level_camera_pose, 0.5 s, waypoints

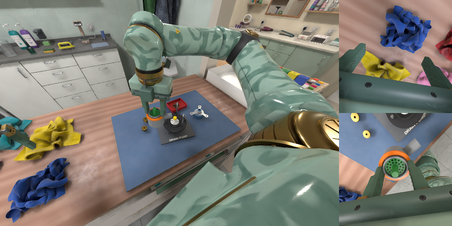R -50 273 274, 0 100 0, 97 0 -23, 46. L -461 310 129, 0 100 0, -77 0 -64, 110. Base. Head -40 46. Camera 516, 0 72 70, 100 0 0
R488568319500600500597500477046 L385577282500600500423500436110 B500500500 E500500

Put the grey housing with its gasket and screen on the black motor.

R505566339500600501597500476036
